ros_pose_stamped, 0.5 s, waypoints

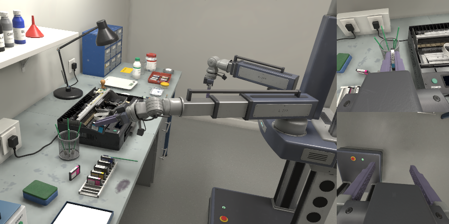R 419 -350 838, 0 0 -100, 0 -100 0, 80. L 832 433 968, 89 1 -45, 1 -100 0, 7. Camera 452 1423 1536, 10 -90 -43, -98 -16 11
right_pose: {position: {x: 0.4193, y: -0.3497, z: 0.8376}, orientation: {x: 1.000, y: 0.000, z: 0.000, w: 0.001}}
right_gripper: {position: 0.0800}
left_pose: {position: {x: 0.8317, y: 0.4325, z: 0.9678}, orientation: {x: -0.852, y: -0.005, z: -0.523, w: 0.004}}
left_gripper: {position: 0.0070}

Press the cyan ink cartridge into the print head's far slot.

right_pose: {position: {x: 0.4193, y: -0.3499, z: 0.8376}, orientation: {x: 1.000, y: 0.000, z: 0.000, w: 0.000}}
left_pose: {position: {x: 0.8812, y: 0.2350, z: 0.9639}, orientation: {x: -0.856, y: -0.004, z: -0.517, w: 0.005}}
left_gripper: {position: 0.0000}
